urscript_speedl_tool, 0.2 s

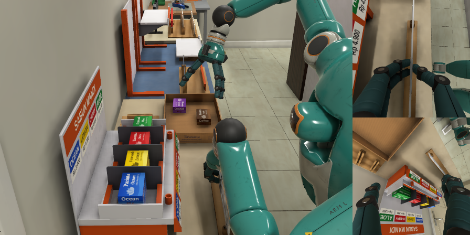R 75 453 1060, -31 88 -35, 75 0 -66, 126, tips 0 -76 146, 12 74 147, -12 74 147. L 116 608 799, 0 87 49, 100 0 0, 0, tips 0 8 145, 12 -8 146, -12 -7 146. Base. Camera 683, 0 47 88, 100 1 0

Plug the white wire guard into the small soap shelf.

speedl(in_tool([0.000, 0.000, 0.000, 0.00, 0.00, 0.00]), a=5) # right
rq_move(0) # right
set_thumb([0.000, 0.000, 0.000]) # right
set_index([0.000, 0.000, 0.000]) # right
set_middle([0.000, 0.000, 0.000]) # right
speedl(in_tool([0.022, 0.000, -0.038, 0.00, 0.00, 0.00]), a=5) # left
rq_move(255) # left
set_thumb([0.000, 0.000, 0.000]) # left
set_index([0.000, 0.000, 0.000]) # left
set_middle([0.000, 0.005, 0.000]) # left
set_base([0.000, 0.000, 0.00])
